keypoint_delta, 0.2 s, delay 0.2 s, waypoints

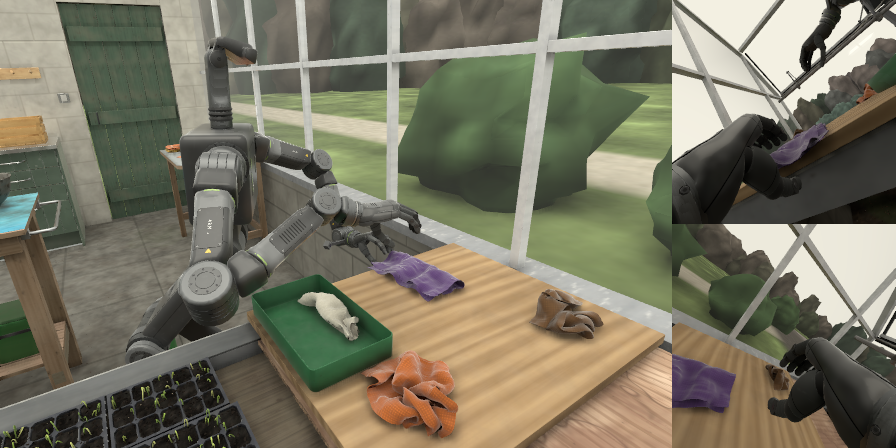R 146 385 909, 55 82 14, 80 -57 19, 50, tips 15 14 124, 21 79 125, 4 79 126, -12 80 122, -27 81 109. L 128 598 1220, 53 50 -69, -31 87 39, 60, tips 15 -9 124, 21 -84 125, 4 -84 125, -13 -85 122, -28 -87 109. Base. Camera 1379, -1 36 93, 100 4 0

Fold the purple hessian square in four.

R500501500497502499504497501t500500500i500500500m500500500r500499500l500500500 L511495483495508507498512502t500500500i500500500m500500500r500500500l500500500 B500500500
